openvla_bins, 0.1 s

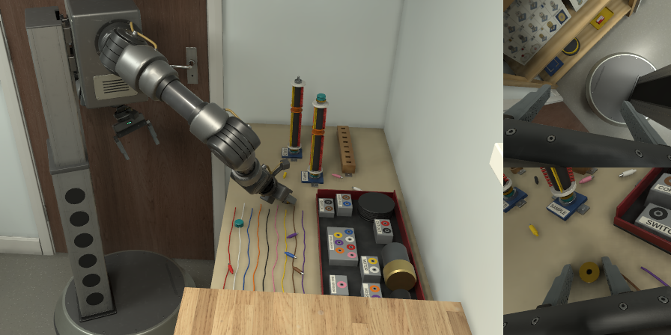R 112 95 1785, 49 32 81, 72 37 -58, 46. L -396 -67 1994, 39 87 29, -83 47 -29, 110. Base. Camera 1814, 1 -85 -53

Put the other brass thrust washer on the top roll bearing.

128 128 128 128 128 128 54 128 128 128 128 128 128 255 128 128 128
